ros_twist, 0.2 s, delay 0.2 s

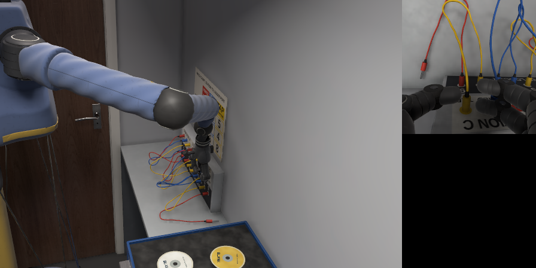R 706 -357 177, 10 15 -98, 15 97 16, 20, tips 0 -22 159, 15 20 160, -15 20 160. Base. Camera -64 -1661 1144, 45 77 -45, 88 -48 6

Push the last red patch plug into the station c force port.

twist: {linear: {x: -0.002, y: -0.205, z: -0.011}, angular: {x: -0.36, y: 0.05, z: 0.22}}
gripper: {position: 0.020}
thumb: {thumb_x: 0.000, thumb_y: 0.000, thumb_z: 0.000}
index: {index_x: 0.000, index_y: 0.000, index_z: 0.000}
middle: {middle_x: 0.000, middle_y: 0.000, middle_z: 0.000}
cmd_vel: {linear: {x: 0.000, y: 0.000}, angular: {z: 0.00}}
